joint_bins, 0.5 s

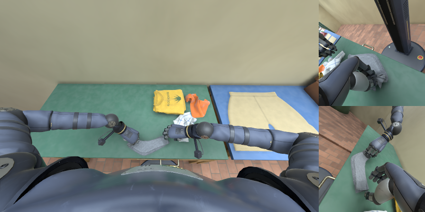R joints 41 53 -90 125 47 -32 -7, 288 -56 902, 2 13 -99, 14 98 14, 35, tips 15 22 125, 21 71 125, 4 71 125, -13 73 122, -28 74 109. L joints 55 57 -108 113 84 -39 -67, 273 183 838, 3 8 -100, 41 91 9, 1, tips 16 -37 126, 22 -54 126, 4 -52 126, -13 -47 122, -28 -49 109. Torso joints 833. Base. Head 3 58. Camera 119 4 1529, 53 3 -85, 5 -100 0

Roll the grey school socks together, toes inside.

128 128 128 128 128 128 128 93 128 128 128 128 128 128 128 128 128 128 128 128 128 128 128 125 94 127 160 19 65 253 0 128 128 128 128 128 128 128 128 128 128 128 128 128 128 128 128 128 128 128 128 128
